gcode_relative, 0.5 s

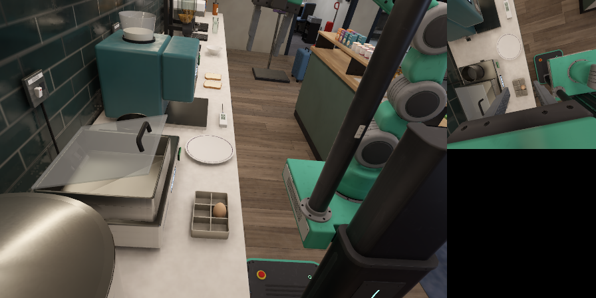R 152 352 1369, 3 8 -100, 0 -100 -8, 61. Camera -563 489 1539, 81 -8 -57, -2 -99 12

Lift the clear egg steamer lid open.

G91 G1 X-54.3 Y91.7 Z-37.5 A6.6 B0.5 C0.3 S30.2
